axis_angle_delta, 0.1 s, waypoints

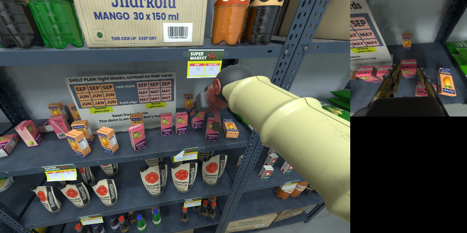R 537 -11 111, 74 -4 -67, -5 -100 1, 45. Base. Head -10 32. Camera 61 176 400, 83 -15 -53, -17 -98 0

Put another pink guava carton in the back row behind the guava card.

position: 0.2 0.8 -1.4; rotation: -0.02 0.82 0.57 3.8; gripper: 3.6
base: 0.0 -0.1 0.0
head: -0.1 0.1
